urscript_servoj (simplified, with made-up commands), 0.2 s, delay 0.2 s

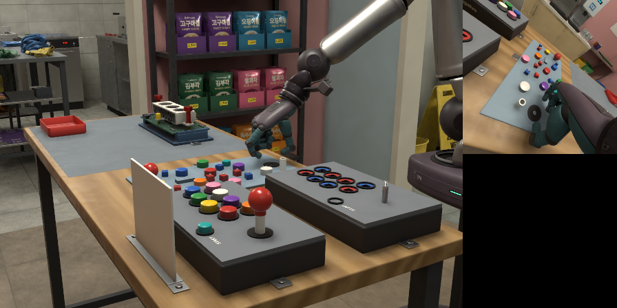R joints 47 16 28 113 17 19 -36, 510 -127 16, 0 0 -100, 100 -2 0, 31, tips 16 15 107, 16 78 107, 6 44 74, -10 40 66, -21 39 60. Torso joints 505. Camera 1038 922 363, -36 -89 -28, -92 38 -1
servoj([0.8269, 0.2711, 0.4923, 1.9724, 0.2931, 0.3345, -0.6211])
rq_move(174)
set_thumb([0.016, 0.015, 0.107])
set_index([0.016, 0.078, 0.107])
set_middle([0.006, 0.044, 0.074])
set_ring([-0.010, 0.040, 0.066])
set_little([-0.021, 0.039, 0.060])
set_torso([0.505])

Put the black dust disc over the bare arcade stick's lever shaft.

servoj([0.8283, 0.3155, 0.4972, 1.9945, 0.2946, 0.2729, -0.6419])
set_index([0.016, 0.078, 0.108])
